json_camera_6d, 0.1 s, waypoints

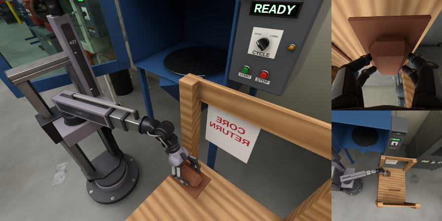R 108 298 757, 46 86 23, 71 -51 49, 63, tips 19 -34 146, 18 46 146, -18 46 146, -18 -34 146. Camera 1448, -10 -75 -65
{"arm": {"position": [0.108, 0.298, 0.757], "rotation": [-0.536, 0.065, 0.842, 0.706, -0.512, 0.489], "gripper": 0.063, "thumb": [0.019, -0.034, 0.146], "index": [0.018, 0.046, 0.146], "middle": [-0.018, 0.046, 0.146], "ring": [-0.018, -0.034, 0.146]}}

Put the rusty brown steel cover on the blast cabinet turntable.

{"arm": {"position": [0.107, 0.284, 0.745], "rotation": [-0.546, 0.035, 0.837, 0.711, -0.510, 0.485], "gripper": 0.048, "thumb": [0.018, -0.001, 0.134], "index": [0.018, -0.004, 0.132], "middle": [-0.018, -0.004, 0.132], "ring": [-0.018, 0.012, 0.126]}}
